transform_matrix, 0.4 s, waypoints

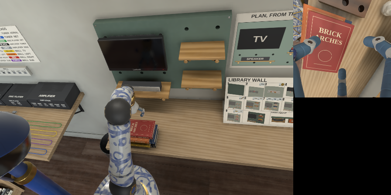R 498 99 204, 11 14 -98, 97 -21 8, 88, tips 0 -52 147, 45 26 147, -45 26 147. Base. Camera -201 -319 1186, 63 27 -73, 20 -96 -18
matrix: 0.193 0.975 0.112 0.498 0.969 -0.208 0.137 0.099 0.157 0.082 -0.984 0.204; gripper: 0.088; thumb: 0.000 -0.052 0.147; index: 0.045 0.026 0.147; middle: -0.045 0.026 0.147
base: 0.000 0.000 0.000

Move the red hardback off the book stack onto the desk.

matrix: -0.006 1.000 0.007 0.497 1.000 0.006 -0.004 0.065 -0.004 0.007 -1.000 0.193
